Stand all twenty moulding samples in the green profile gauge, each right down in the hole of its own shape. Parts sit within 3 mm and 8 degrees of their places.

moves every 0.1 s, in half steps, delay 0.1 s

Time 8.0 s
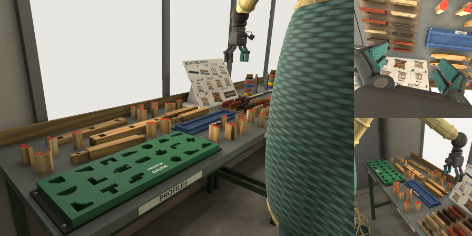C517 R576526580500600500420500440112e599412476

hold
B498500504
B494500515
R499498498 B489500529
R495498496 B484499543
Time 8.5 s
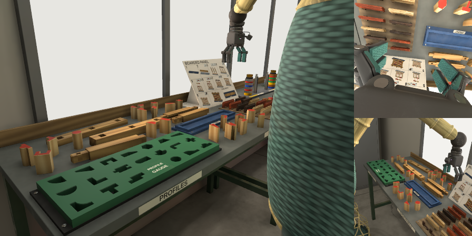C517 R568526577500600499423500436112e596412474

R494498496 B479499554
B475499562
R499498498 B473498569
B472498572
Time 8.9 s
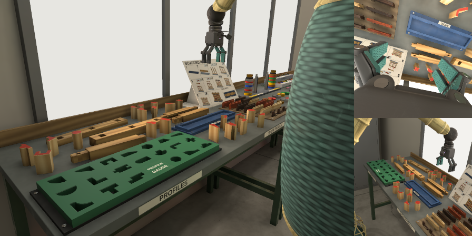C517 R534526560500600499436500423112e581412464

B472498570
B473498567
B476498560
B479499551
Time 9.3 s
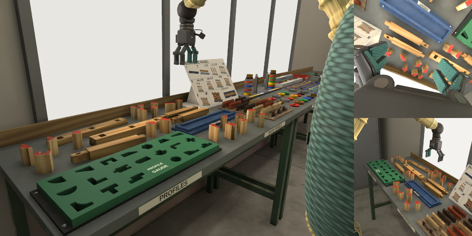C517 R502526534500600500454500411112e567412450

B484499540
R504500503 B489499528
B495500514
R504500503
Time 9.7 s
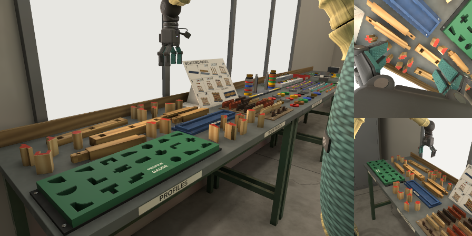C517 R490526521501600500462500408112e563412443

hold
hold
hold
hold
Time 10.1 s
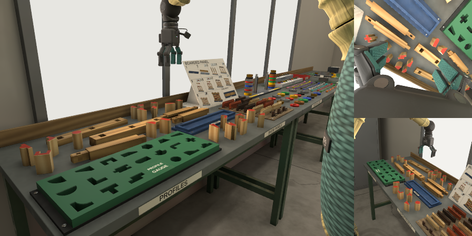C517 R491526522500600500462500408112e563412444

hold
R504508516500502500460
R507518537500508500460
R510534564500526500460
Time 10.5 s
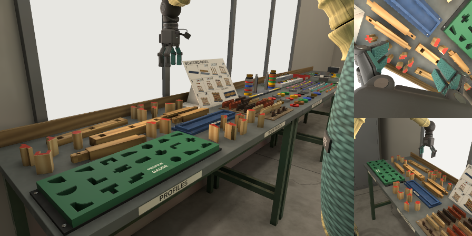C517 R491528526500600500459500409089e562414447

R514546585500546500464
R514554594500560500500
R517558599501568502500
R518564601503572501500
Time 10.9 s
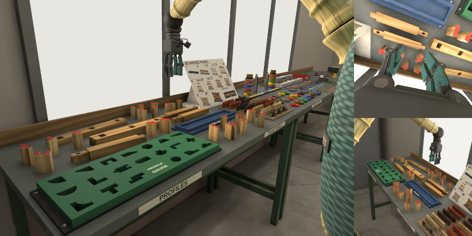C517 R495540546500600499425499434053e554425458

R519568598502572499500
R516574593502572499500
R515578587503570501500
R514578576503560501500
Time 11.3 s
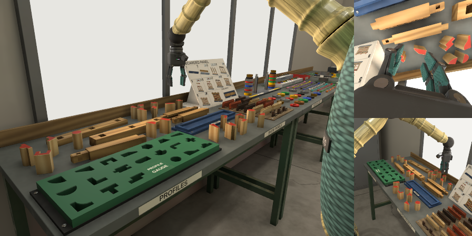C517 R498556567501600499401501483053e544443470

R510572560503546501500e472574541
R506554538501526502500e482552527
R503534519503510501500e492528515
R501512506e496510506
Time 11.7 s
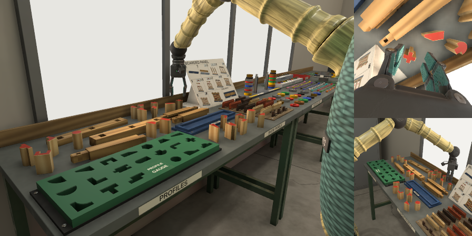C517 R500569577500600500400500506053e540455477

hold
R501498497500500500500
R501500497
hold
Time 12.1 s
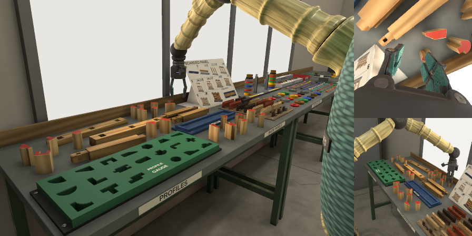C517 R500569577500600500400500506053e540455478

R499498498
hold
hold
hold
